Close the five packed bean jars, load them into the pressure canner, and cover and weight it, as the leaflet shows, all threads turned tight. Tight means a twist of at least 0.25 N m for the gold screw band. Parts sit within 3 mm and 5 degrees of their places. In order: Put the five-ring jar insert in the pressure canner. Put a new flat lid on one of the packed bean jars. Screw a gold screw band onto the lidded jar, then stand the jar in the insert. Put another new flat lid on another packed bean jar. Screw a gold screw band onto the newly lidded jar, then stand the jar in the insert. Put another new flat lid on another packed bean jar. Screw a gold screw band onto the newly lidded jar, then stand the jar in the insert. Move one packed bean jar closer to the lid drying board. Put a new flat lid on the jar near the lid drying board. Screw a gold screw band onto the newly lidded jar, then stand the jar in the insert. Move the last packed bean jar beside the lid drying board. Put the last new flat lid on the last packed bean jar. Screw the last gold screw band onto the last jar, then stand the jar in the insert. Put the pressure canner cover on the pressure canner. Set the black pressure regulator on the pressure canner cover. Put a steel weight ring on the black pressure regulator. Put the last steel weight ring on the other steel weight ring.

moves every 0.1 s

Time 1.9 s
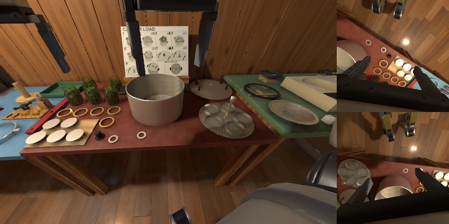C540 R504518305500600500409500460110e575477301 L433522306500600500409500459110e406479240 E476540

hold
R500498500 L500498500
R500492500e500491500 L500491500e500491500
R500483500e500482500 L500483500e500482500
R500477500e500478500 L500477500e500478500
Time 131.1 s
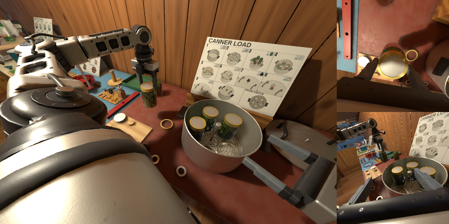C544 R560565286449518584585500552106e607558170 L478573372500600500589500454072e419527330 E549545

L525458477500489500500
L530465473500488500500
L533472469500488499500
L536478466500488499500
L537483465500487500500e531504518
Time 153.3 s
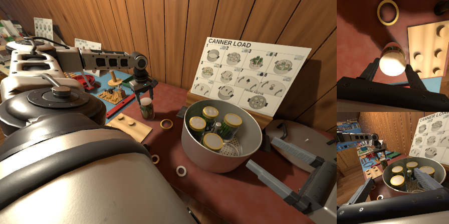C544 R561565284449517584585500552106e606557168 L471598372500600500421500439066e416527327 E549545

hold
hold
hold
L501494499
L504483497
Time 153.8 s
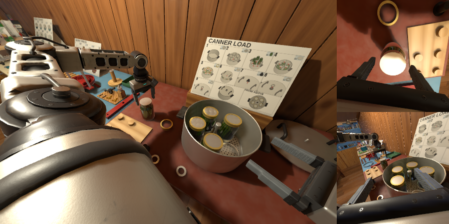C544 R561565284449517584585500552106e606557167 L471596371500600500421500439087e416527327 E549545

L512477493500510500500
L523478486500527500500
L529485483500539500500
L528492483500543500500
L526498485499544500500
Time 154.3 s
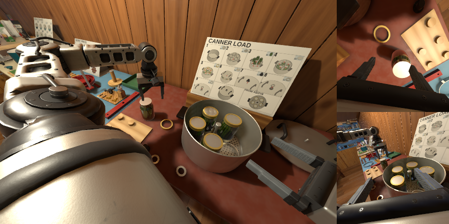C544 R561565284449517584585500552106e606557168 L482588365500600501401500485087e419528330 E549545

L523501486499544500500
L522505487500544500500
L520508488500543500500
L518513489500543500500
L516517491500544500500
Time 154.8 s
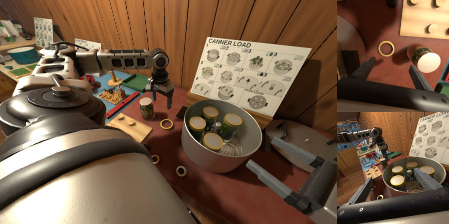C544 R561565284449517584585500552106e606557168 L494592357500600500427500569087e425532335 E549545

L513520492500544500500
L510523493500544500500
L508527494500544500500e509504506
L506530496500544500500
L505530498500540499500
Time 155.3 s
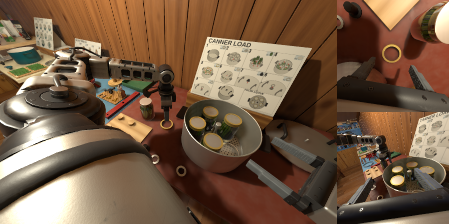C544 R561565284449517584585500552106e606557168 L499606354500600500501500600087e431535338 E549545

L502530498499533500500
L501522500500522500500
L500510500
hold
L500499500500500500500
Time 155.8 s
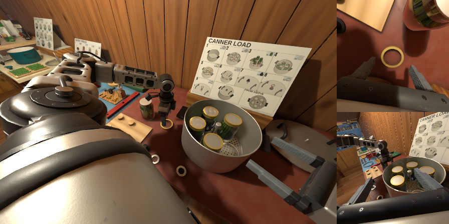C544 R561565284449517584585500552106e606557168 L500614354500600500527500596087e433537339 E549545

hold
hold
L500512499
L499524499
L499527499500500500500
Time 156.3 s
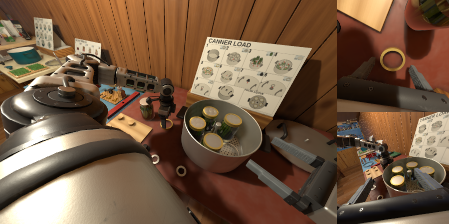C544 R561565284449517584585500552106e606557167 L499620354500600500527500596087e434539339 E549545

L499522500
L500517499
L500513500
L500508500
hold
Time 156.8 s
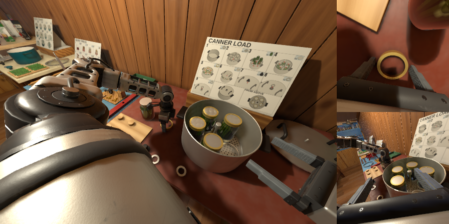C544 R561565284449517584585500552106e606557167 L500627354500600500527500596087e436542340 E549545

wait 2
L500499500500500500460
L500499500500500500460
L500500500500500500460
L500500500500500500490
L500500500500500500490
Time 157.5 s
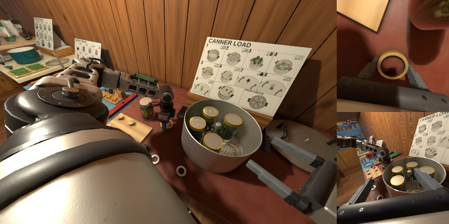C544 R561565284449517584585500552106e606557168 L500627354500600500527500596072e436542340 E549545

L500500500500500500490
L500493500
L499480500
L498467501
L497458502
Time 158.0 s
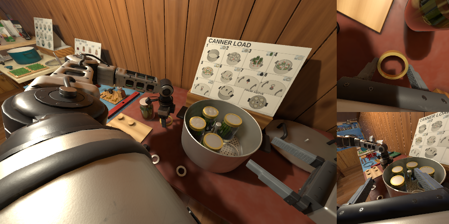C544 R561565284449517584585500552106e606557168 L499617354500600500527500596072e433539339 E549545

L496460502500490500500
L496470503500472500500
L496479503499459500500
L496483503499455500500
L495485503500454500500
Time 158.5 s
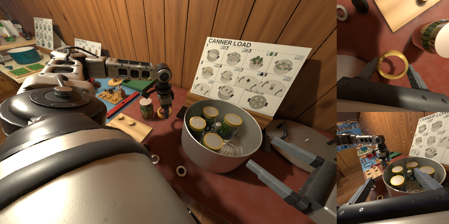C544 R561565284449517584585500552106e606557168 L497603355500600500467500594072e428534337 E549545

L495487503500453500500
L495489503500453500500
L495489503500454500500
L495490503500454500500
L494490504500454500500
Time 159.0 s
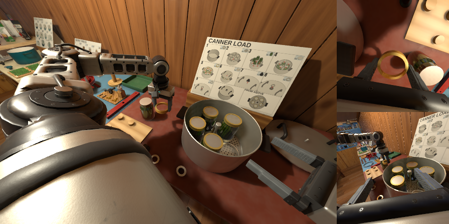C544 R561565284449517584585500552106e606557168 L494597357500600500410500543072e426532335 E549545

L493491504499453500500
L493492505500453500500
L492493505500454500500
L492494505500454500500
L491494506500453500500
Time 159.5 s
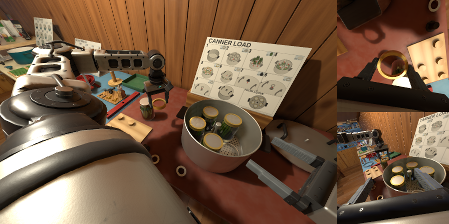C544 R561565284449517584585500552106e606557168 L490592360500600500413500450072e423530333 E549545

L490495506500453500500
L489496507500454500500
L489497507500454500500
L488498508500453500500
L486498509500453500500
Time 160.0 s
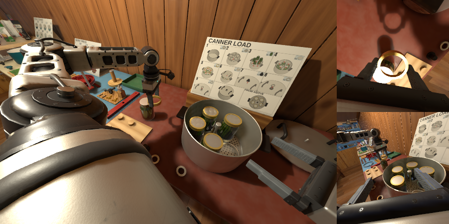C544 R561565284449517584585500552106e606557168 L483591364500600500483500401072e420528331 E549545

L482499511500460500500
Re500500499 L477500515500471500500e491498492
L475503516500482500500
L477507515
L483508509
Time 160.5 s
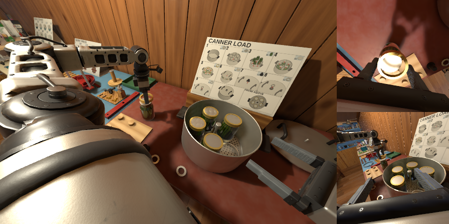C544 R561565284449517584585500552106e606557167 L472593371500600500521500402072e416527327 E549545

L492504504
hold
hold
L501500500500500500500
L501501500
L500503501
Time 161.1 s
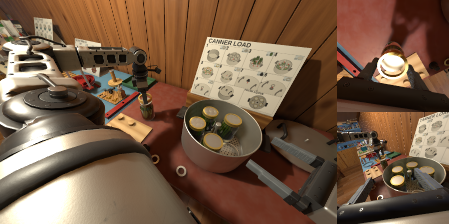C544 R561565284449517584585500552106e606557168 L471593372500600500521500402072e415526327 E549545

L500505501
L500506500
L500506500
L500506500
L500506500
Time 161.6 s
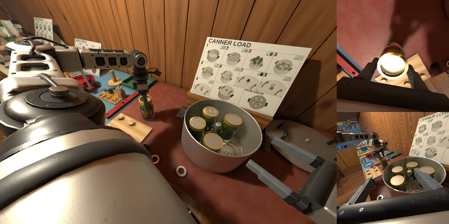C544 R561565284449517584585500552106e606557168 L471597372500600500521500402072e416527327 E549545

L500505500
L500505500500499500500
L500505500
L500504500
hold
hold
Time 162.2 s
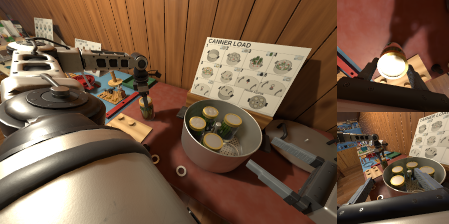C544 R561565284449517584585500552106e606557168 L471599372500600500522500402072e416527328 E549545

R509501502500504500500 L500501500500511500500
R518501503500507500500 L500501501500521500500
R520501503500509500500 L500501501500525500500
R518501503499510500500 L500501501500524500500
R516500502500510500500 L500501500500523500500
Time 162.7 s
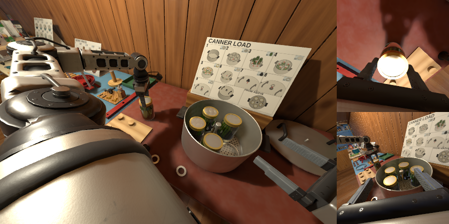C544 R568566285460518590591500541106e607552166 L471599372500600500489500401072e416527328 E549545

R516499502500509500500e496504494 L500501500500523500500
R518500502500510500500e489522492 L500501500500531500500
R522502502500510500500e490519493 L500501500500542500500
R517501502500507500500e494510496 L500501501500549500500
Re497505499 L500501501500551500500
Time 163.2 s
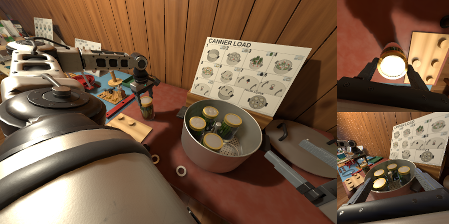C544 R578566286475517595597500526106e604557163 L471599372500600500430500429072e416527328 E549545

R502500501500501500500 L500501501500551500500
L501501500500551500500
R500500500 L501501500500551500500
L501501500500551500500
L501501500500551500500
